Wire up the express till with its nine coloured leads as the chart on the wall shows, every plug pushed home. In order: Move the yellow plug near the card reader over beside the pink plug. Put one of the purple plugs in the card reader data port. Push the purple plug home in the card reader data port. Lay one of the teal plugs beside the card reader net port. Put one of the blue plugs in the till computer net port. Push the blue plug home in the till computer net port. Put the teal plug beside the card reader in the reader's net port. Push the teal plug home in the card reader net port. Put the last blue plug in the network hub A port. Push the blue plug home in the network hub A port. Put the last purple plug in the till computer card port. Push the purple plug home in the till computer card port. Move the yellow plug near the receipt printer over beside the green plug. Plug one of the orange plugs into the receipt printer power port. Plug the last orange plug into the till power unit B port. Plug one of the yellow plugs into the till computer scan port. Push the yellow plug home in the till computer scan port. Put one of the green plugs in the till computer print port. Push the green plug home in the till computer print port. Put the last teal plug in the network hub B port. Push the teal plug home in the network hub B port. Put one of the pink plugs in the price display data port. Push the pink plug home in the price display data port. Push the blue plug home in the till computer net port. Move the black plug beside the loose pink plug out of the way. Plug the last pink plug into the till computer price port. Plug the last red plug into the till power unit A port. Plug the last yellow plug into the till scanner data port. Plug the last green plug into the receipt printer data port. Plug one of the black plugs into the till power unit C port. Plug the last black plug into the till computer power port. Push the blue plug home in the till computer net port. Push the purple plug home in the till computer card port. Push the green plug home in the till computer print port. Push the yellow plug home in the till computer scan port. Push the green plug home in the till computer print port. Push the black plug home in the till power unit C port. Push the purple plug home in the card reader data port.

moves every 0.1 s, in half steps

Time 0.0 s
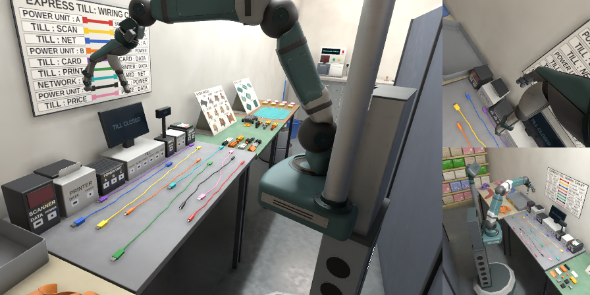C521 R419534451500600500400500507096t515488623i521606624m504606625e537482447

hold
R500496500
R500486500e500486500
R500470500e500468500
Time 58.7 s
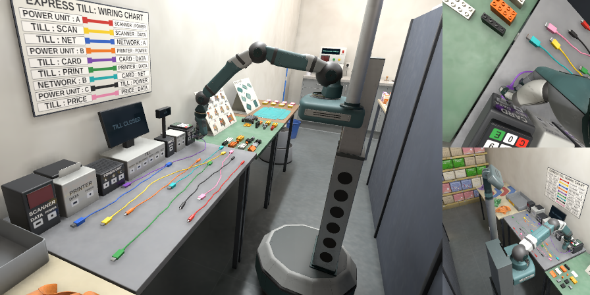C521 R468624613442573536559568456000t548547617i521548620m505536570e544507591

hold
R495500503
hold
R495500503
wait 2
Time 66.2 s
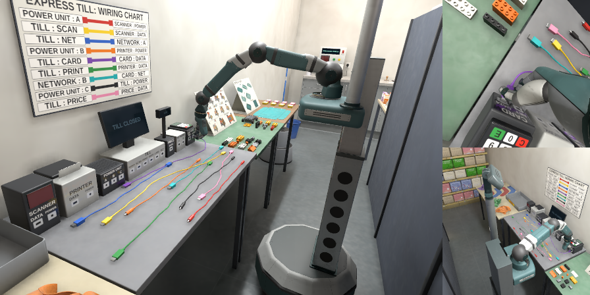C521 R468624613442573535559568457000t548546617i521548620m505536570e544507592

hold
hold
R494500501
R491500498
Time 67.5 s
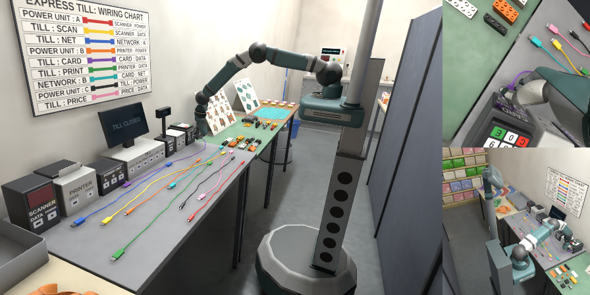C521 R468624613442573535559568457000t548547617i521548620m505536570e544507592

R492500500
hold
R495500503
R496500507
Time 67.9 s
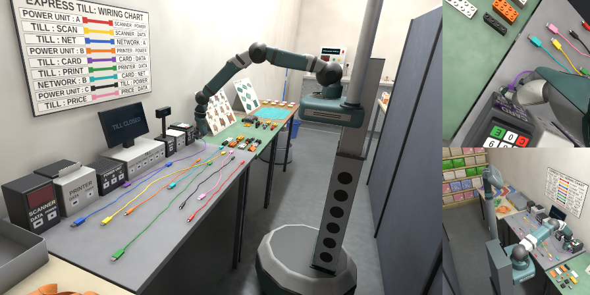C521 R467624613442573535559568457000t548547617i521548620m505536570e544507592

R496500507
hold
R492500502
R491500498
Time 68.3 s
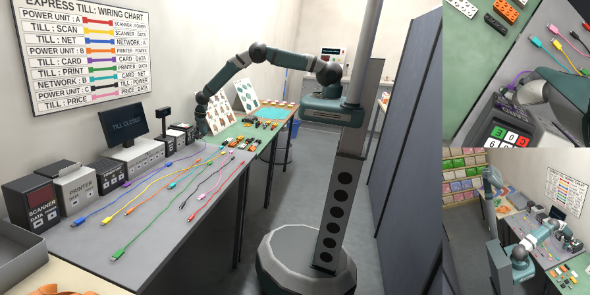C521 R468624614442573535559568457000t548547617i521548620m505536570e544507592

hold
hold
R495500503
hold
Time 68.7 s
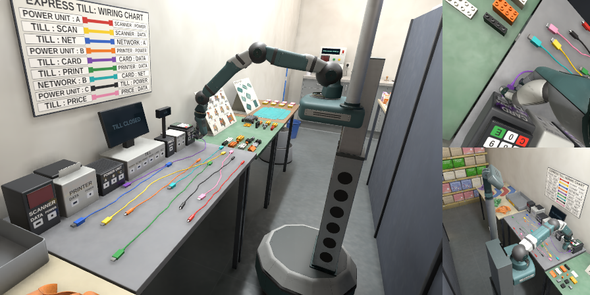C521 R467624614442573535559568457000t548547617i521548620m505536570e544507592

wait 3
R493500504
hold
R493500504
hold
hold
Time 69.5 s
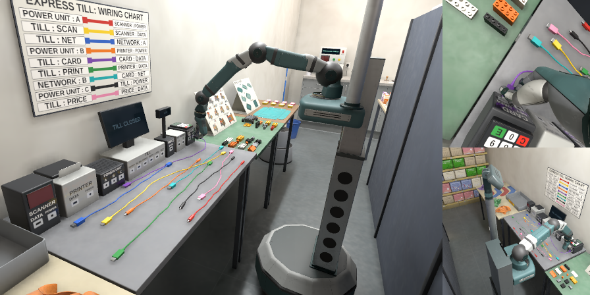C521 R467624614442573535559568457000t548547617i521549621m505536570e544508592

R490500502
hold
hold
hold
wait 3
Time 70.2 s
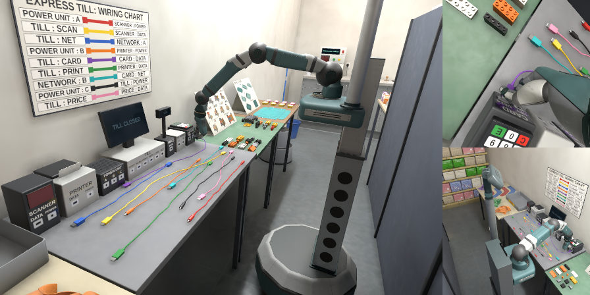C521 R467624614442573535559568457000t548547617i521549621m505536570e544508592

R495502503500496502500
R498502500
R496502499
R495502497500498500500
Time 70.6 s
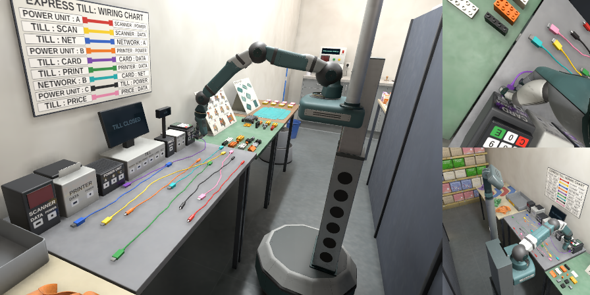C521 R467624614441573535560568458000t548547617i521548620m505536570e544507592

hold
R494500500
R495500503
R496500507
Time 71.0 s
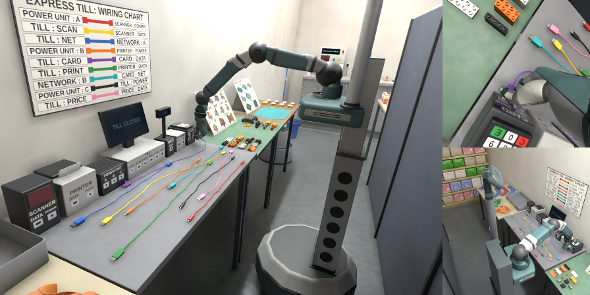C521 R467624614441573535560568458000t548547617i521548620m505536570e544507592

R496498507
R495496505
R492496502
R491498498
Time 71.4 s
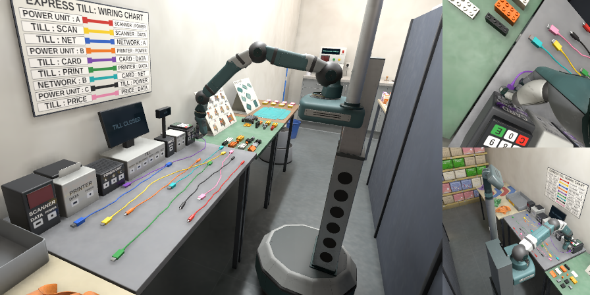C521 R467624614441573534560568458000t548547617i521548621m505536570e544507592

R491500498
hold
R495502503
R496502507
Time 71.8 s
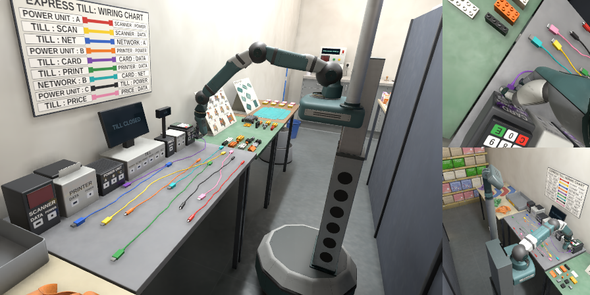C521 R467624614441573535560568458000t548547617i521548621m505536570e544507592

hold
hold
hold
R492502502
hold
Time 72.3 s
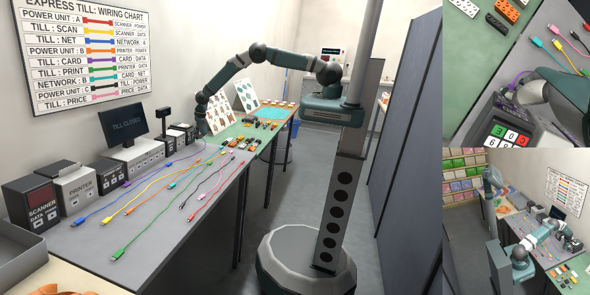C521 R467624614441573534560568458000t548547617i521548620m505536570e544508592

hold
R494500501
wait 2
R500500500
R507500496
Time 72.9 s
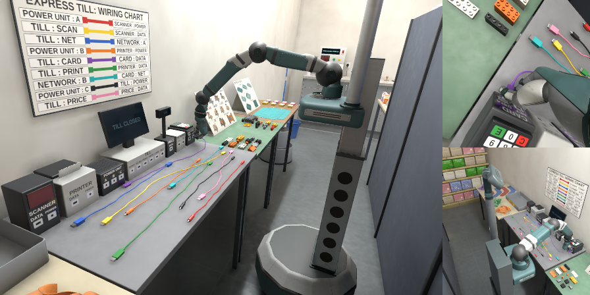C521 R468624614441573535560568458000t548546617i521548620m505536570e544507592

R513500495
R515500494
R511500495
hold
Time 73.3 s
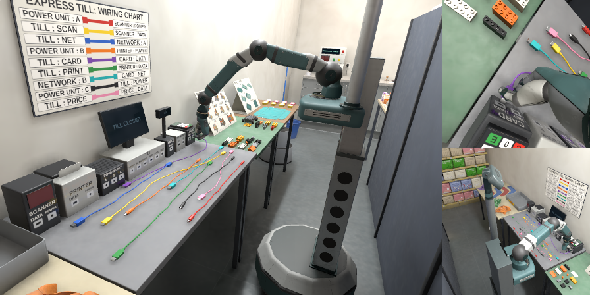C521 R470624612441573534560568458000t548545618i521546620m505536570e544505591

hold
hold
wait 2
R517500494
R533500485
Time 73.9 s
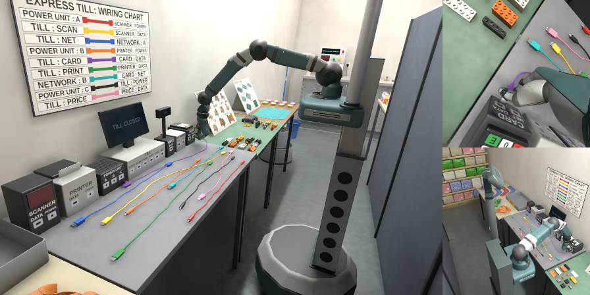C521 R471624612441573534560568458000t548545618i521546619m505536570e545504591

R539498484500506500500
R533500485498514499500
R520502489497526497500
R509504494495536497500
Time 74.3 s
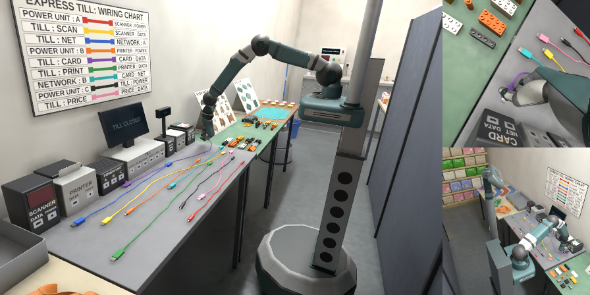C521 R478624609445574539556567451000t548545618i521546619m505536570e546499590

R501502496495546497500
R501502496495552497500
R501504496495552495500
R499504496495552495500
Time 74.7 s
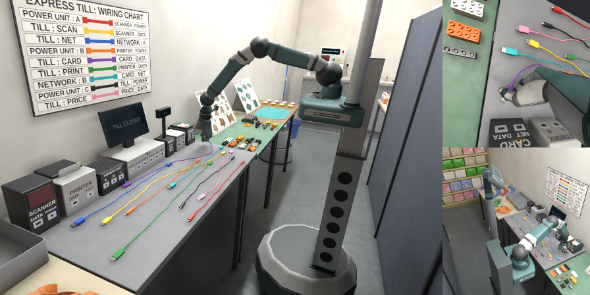C521 R479625609464577553536564432000t548545618i521546619m505536570e545502589

R497502497495554497500
R500504498495554497500
R500504498497554497500
R500504498497554497500
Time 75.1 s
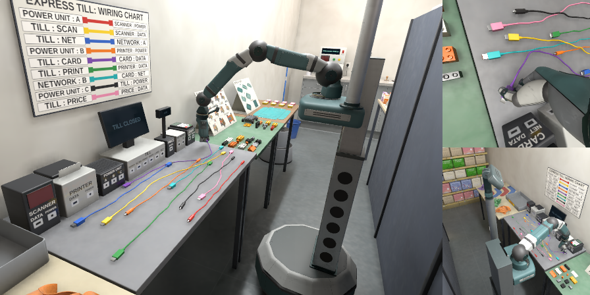C521 R480626608489579560507561421000t548545618i521546619m505536570e544506589

R498502500497554497500
R498502500497552497500
R500504500499548496500
R500506500499542496500
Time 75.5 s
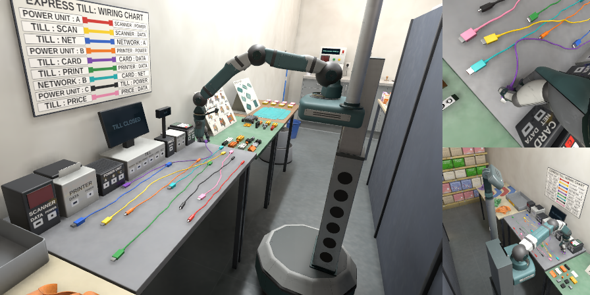C521 R480626608515580558478560423000t548544618i521546619m505536570e543511590

R500516500500530498500
R498524500500518500500
R500528502500508500500
R500524502
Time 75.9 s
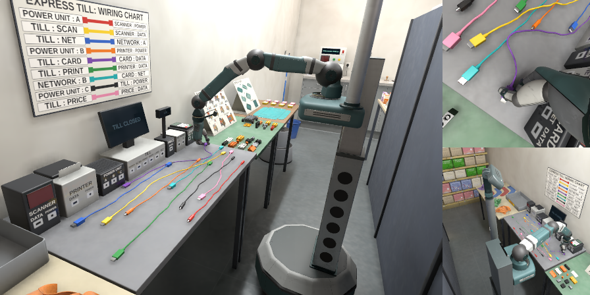C521 R481631608525580555467560427000t548544618i521546619m505536570e542516590

R500514500
hold
hold
hold
hold
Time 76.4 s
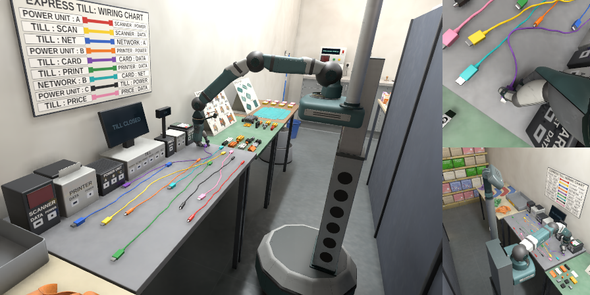C521 R481633608524580555467560427000t548544618i521546619m505536570e542518590

Rt501501499
hold
Rt501502499
Rt501503499
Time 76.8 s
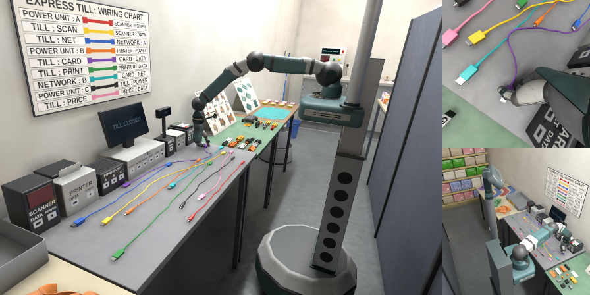C521 R481633608524580555467560427000t551545617i521546619m505536570e542518590

Rt501504499i500499500
Rt501504498i500499499
Rt500504499
hold
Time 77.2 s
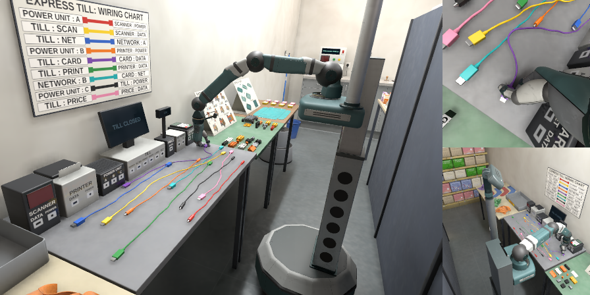C521 R481633608524580555467560427000t552548615i521545618m505536570e542517590

Rt504503498
Rt503503498i500499500
Rt502503498i500499499
Rt501502498
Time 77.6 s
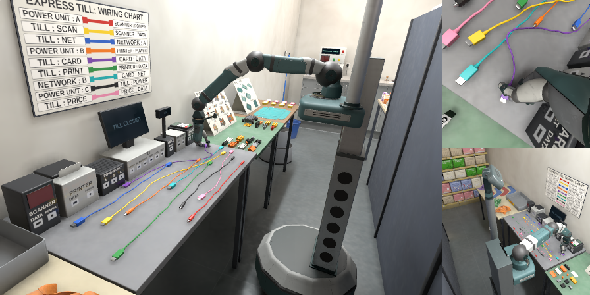C521 R481633608524580555467560427000t555551614i521544618m505536570e542518590

R500498500t508503496
R500484500t507502496
R500470500
R497464495500498500500
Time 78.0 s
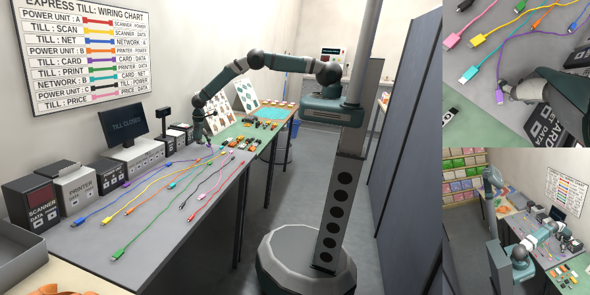C521 R481629608524580555467560427000t562553610i521544617m505536570e542515590

R493468487500496500500
R485468473500490500500
R479470464500486500500
R479472464500486500500
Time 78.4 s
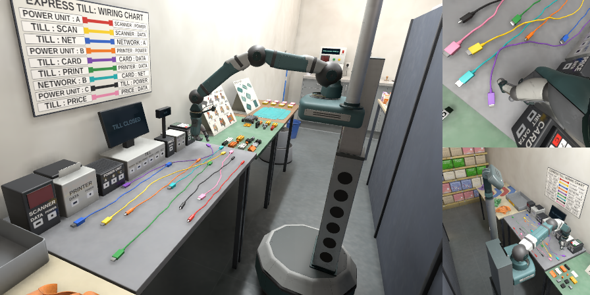C521 R477622602520580557473560425000t562553610i521544617m505536570e542511587

R483478471500488498500
R489486482
R497496495500498500500
hold
hold
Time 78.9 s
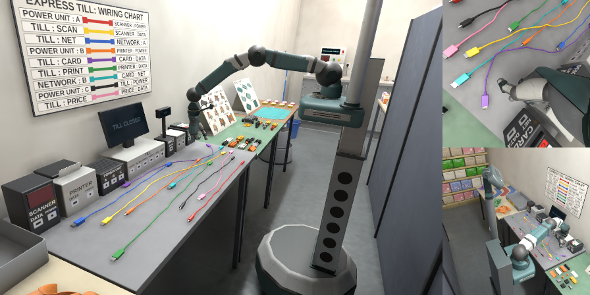C521 R475619599518580558477560424000t562553609i521544617m505536570e542511584

Rt493500503i500501502
Rt491500504
hold
hold
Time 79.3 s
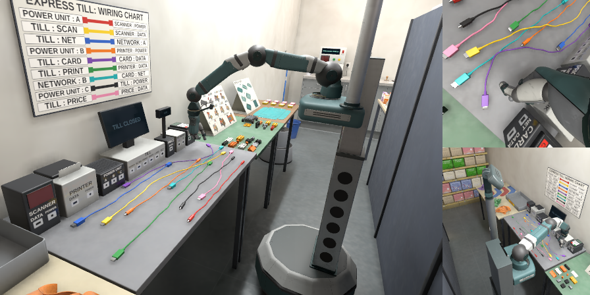C521 R475619599518580558476560424000t554553613i521545619m505536570e542511584

Rt499500500
hold
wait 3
R510508506500484500500t500499500
R519516512500468500500
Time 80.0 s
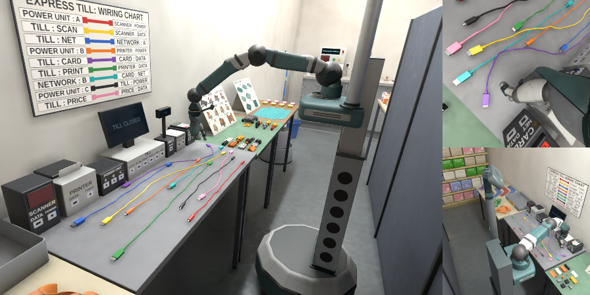C521 R476621600513580559483560422000t553553613i521545619m505536570e542510585

R525520518500456500500
R528522522500450500500
R528524522500446500500
R528526520500448500500
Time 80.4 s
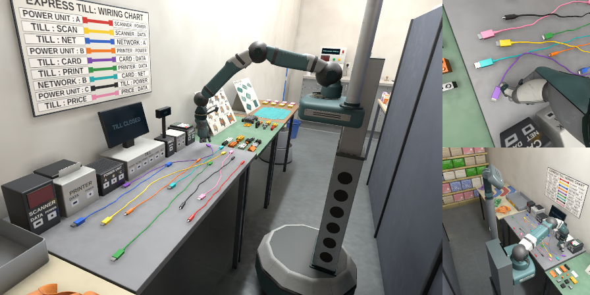C521 R481626604490580559512560421000t553552613i521545619m505536570e543507586

R523524517500456500500
R518522514500468500500
R510522508500482500500
R505524503
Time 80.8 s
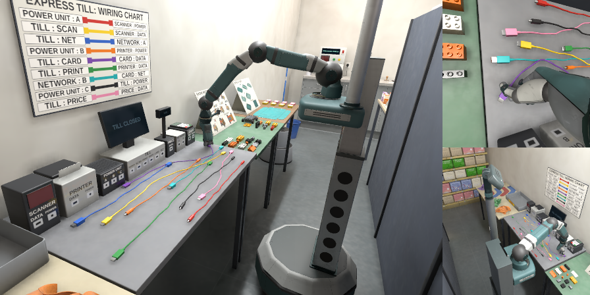C521 R484630606479580556528560425000t553552613i521545619m505536570e543507588

R502518501
R504514501
R504508501i500501500
Rt500498501
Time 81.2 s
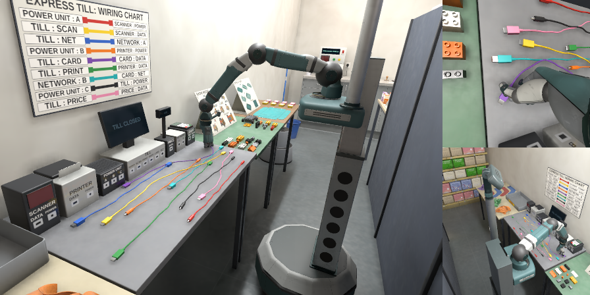C521 R484633607479580556528560425000t554552613i521545619m505536570e543509588

Rt500496501i499502501
Rt501494502
Rt490494505
Rt490500503i500502502
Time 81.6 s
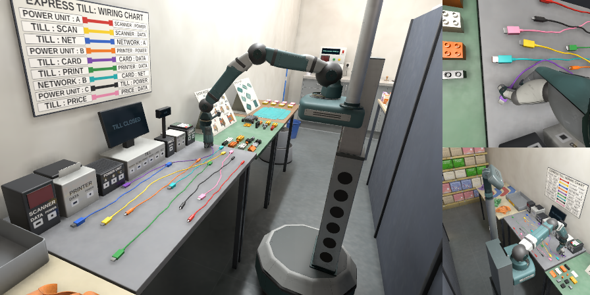C521 R485633607479580556528560425000t550546616i520545619m505536570e543509588

Rt489504502i501502502
Rt489507500
Rt490509500i501502501
Ri501502500
Rt490509499i501501500
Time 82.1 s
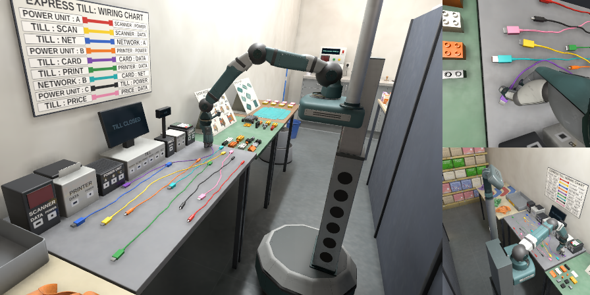C521 R484633607479580556528560425000t548547618i521546620m505536570e543509588

hold
Rt491506500
hold
hold
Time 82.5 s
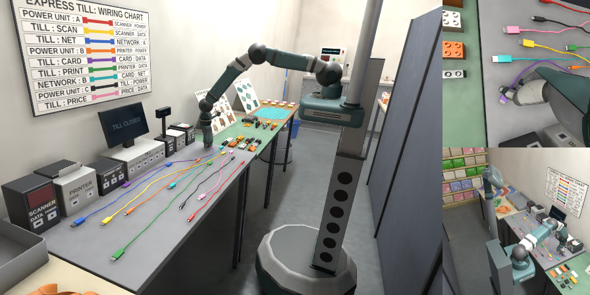C521 R484633607479580556528560425000t549547618i521546620m505536570e543509588

hold
R502500500
R502490500
R500480500
R500474500
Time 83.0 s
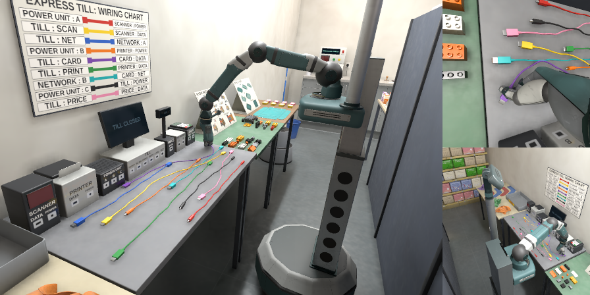C521 R485631607479580556528560425000t549548618i521548621m505536570e543507588

R500474502
R500482502
hold
hold
hold
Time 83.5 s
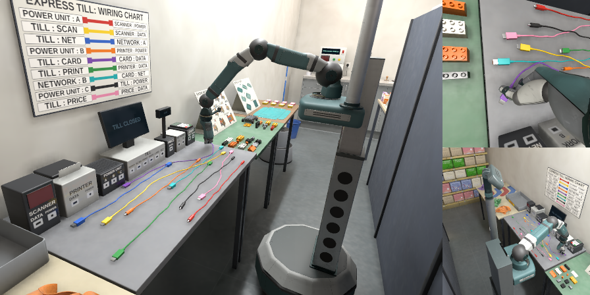C521 R485627607479580556528560425000t549548617i521548621m505536570e544504588

R500480500500492500500
R500460500500482502500
R500450500501472504500
R500452502501466506500
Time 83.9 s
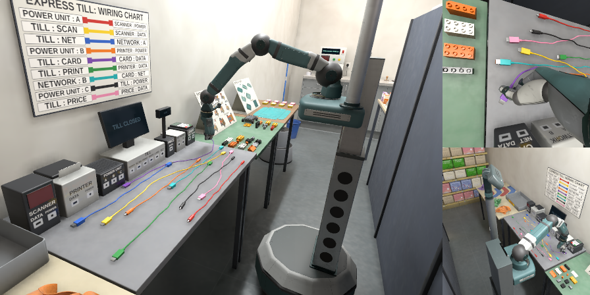C521 R484620607471579554536561429000t549548617i521548621m505536570e546497588

R502468501501462506500
R502484501503460505500
R495494503504458507500
R485500508504460507500
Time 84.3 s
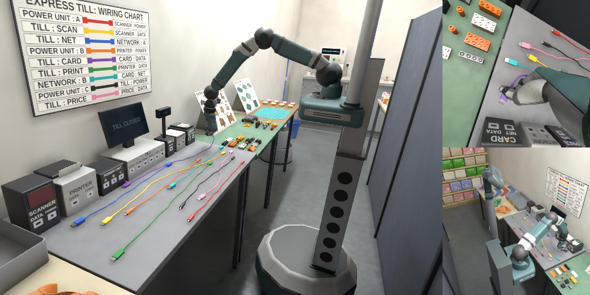C521 R483616607452576544552565444000t549548617i521548621m505536570e549491588

R471504516503464505500
R460508520505468505500
R461520518503478503500
R468530514502488501500
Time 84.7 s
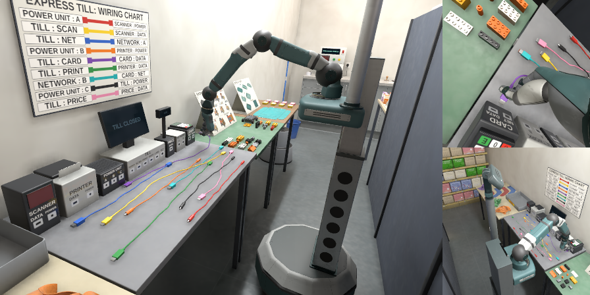C521 R476618610441573534561568459000t549548617i521548621m505536570e547496590

R476536510
R482532509
R491520504
hold
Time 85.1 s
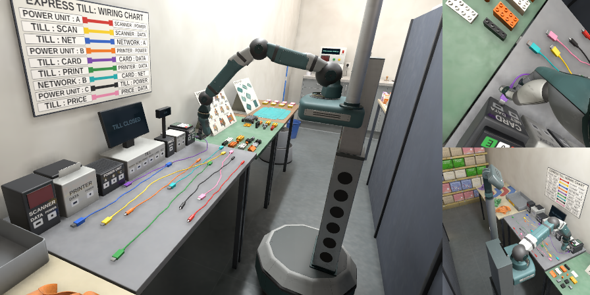C521 R472624612440573533562568460000t549548617i521548621m505536570e545503591

hold
hold
R495498503500498502500
R489498507501498504500
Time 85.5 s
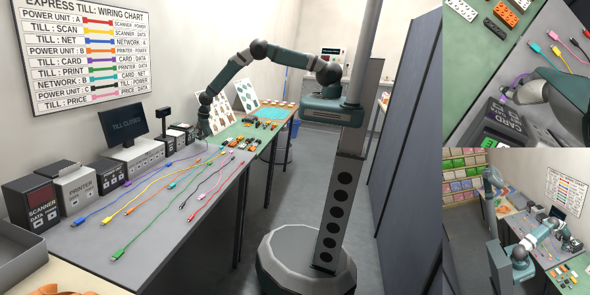C521 R471624612440573533561568460000t549548617i521548621m505536570e545504591

R487500507
R491500504
R494500501
R494498501
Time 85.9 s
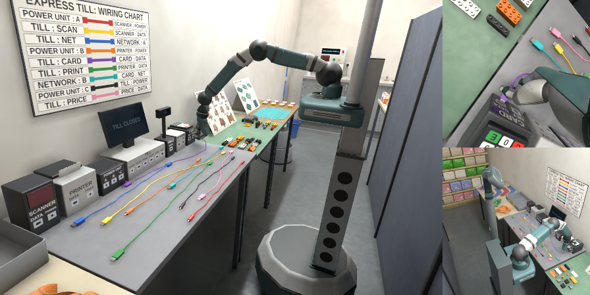C521 R469624613439572533561569461000t549549617i521548621m505536570e544505592

hold
R494500500
hold
R496500501
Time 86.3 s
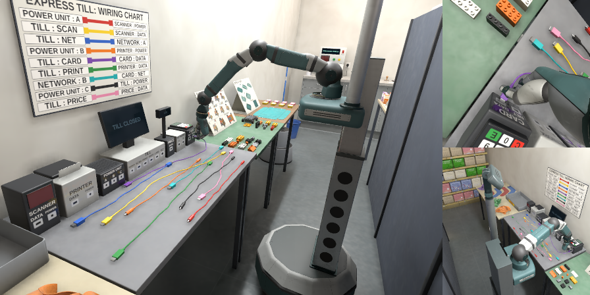C521 R469624613439572533561569461000t549549617i521549621m505536570e544505591

R497500505
R498498507
hold
hold
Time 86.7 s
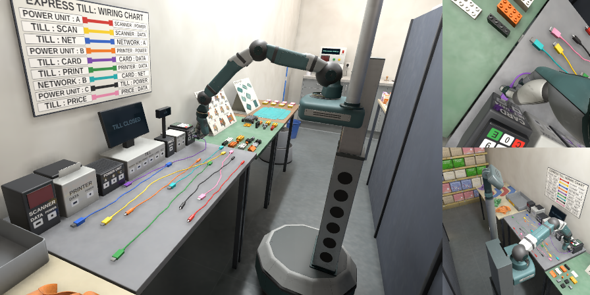C521 R469624613439572533561569461000t549549617i521550622m505536570e544505592

R494500501
hold
hold
R494500500500500500500
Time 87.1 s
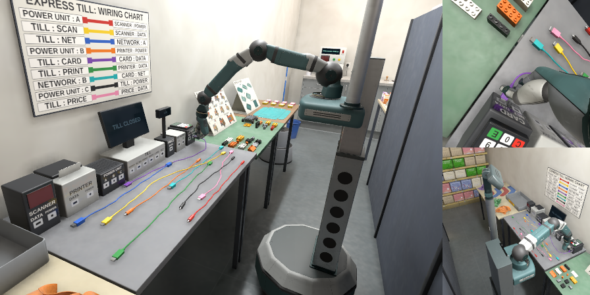C521 R469624613439572533561569461000t549550617i521550622m505536570e544505592

R491498498500502500500
hold
hold
R495500503
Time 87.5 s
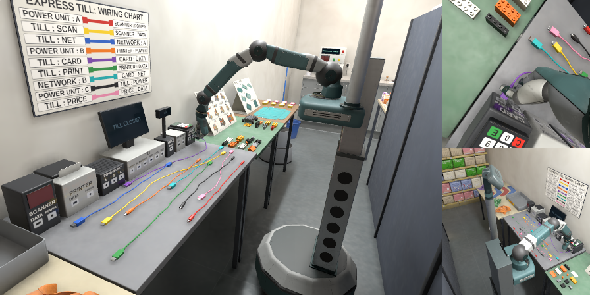C521 R468623613440572533560569460000t549550616i521550622m505536570e544505591

R496500507
R496500507
hold
R494500501
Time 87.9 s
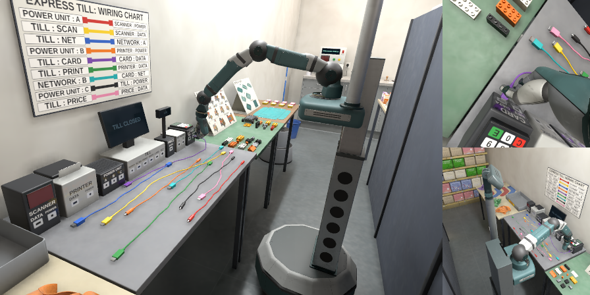C521 R468623613440572533560569460000t549550617i521550622m505536570e544505592

R491500498
hold
hold
R495500503
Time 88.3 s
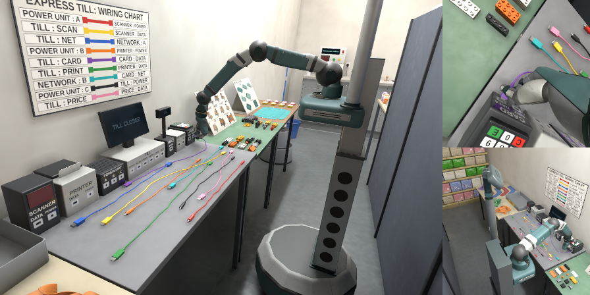C521 R468623613440572533560569460000t549551616i521550622m505536570e544506591

hold
R495500503
hold
hold
R494500500
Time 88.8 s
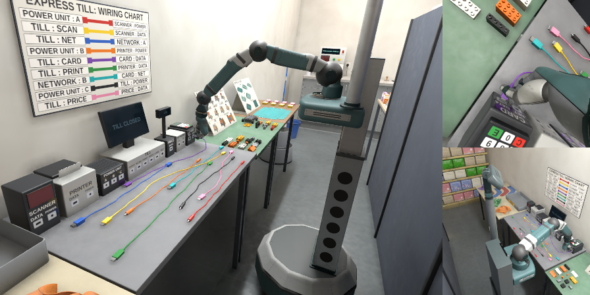C521 R468623613440572533560569460000t549551616i521550622m505536570e544506592

R491500498
hold
hold
R495500505
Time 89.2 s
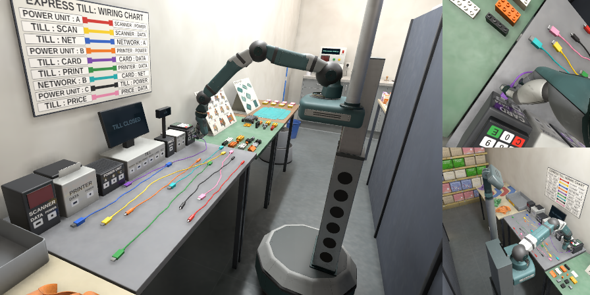C521 R468623613440572533560569460000t549551616i521550622m505536570e544506591

R496500507
R496500507
hold
R492500500
